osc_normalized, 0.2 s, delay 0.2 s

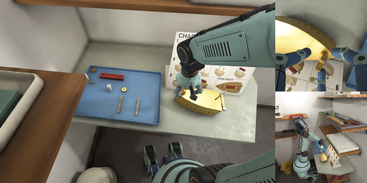R 311 -54 118, 0 -24 -97, 60 77 -20, 48, tips 0 -31 147, 27 16 146, -29 18 147. Base. Head -7 59. Camera 49 202 597, 51 -6 -86, -11 -99 0

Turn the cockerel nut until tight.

[0.003, 0.002, 0.017, 0.000, 0.000, 0.000, 0.39, 0.000, 0.000, 0.000, 0.000, 0.000, 0.000, 0.003, -0.007, -0.005, 0.000, 0.000, 0.000, 0.000, 0.000]
